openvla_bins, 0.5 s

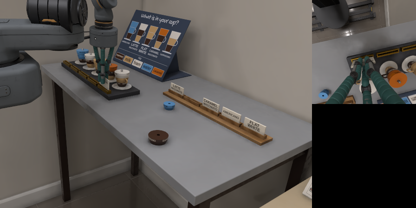R -204 -95 1158, -9 89 44, -90 -26 34, 10. Base. Camera 444, 5 -92 -39

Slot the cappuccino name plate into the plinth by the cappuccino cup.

129 135 129 127 128 127 0 128 128 128
